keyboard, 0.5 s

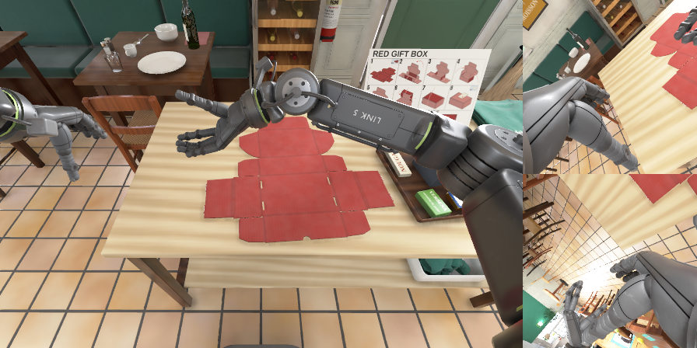R -137 266 342, -97 -23 -9, -23 97 3, 81, tips 13 -10 103, 18 89 104, 3 90 105, -11 90 102, -24 88 86. L -300 302 296, 0 100 0, 0 0 -100, 81, tips 13 10 103, 18 -89 104, 3 -90 105, -11 -90 102, -24 -88 86. Base. Head 0 50. Camera 1417, 0 77 64, 100 0 0

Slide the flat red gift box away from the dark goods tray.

R> d244 f57 w197 k79 e38 j71
